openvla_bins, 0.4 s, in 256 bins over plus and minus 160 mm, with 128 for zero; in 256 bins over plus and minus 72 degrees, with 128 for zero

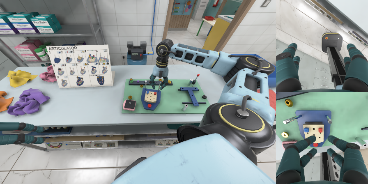R 121 -40 597, -1 73 68, 98 13 -13, 26, tips 18 -21 131, 19 21 131, -19 21 131, -19 -21 131. L -344 153 262, 0 65 76, 84 -42 35, 112, tips 19 66 131, 19 -66 131, -19 -66 131, -19 66 131. Base. Head -33 50. Camera 574, 0 -65 -76

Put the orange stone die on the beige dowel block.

167 78 169 127 120 120 58 128 128 128 128 128 128 128 128 128 128 128 128 128 128 128 128 128 128 255 128 128 128 128 128 128 128 128 128 128 128 128 128 128 128 128 128
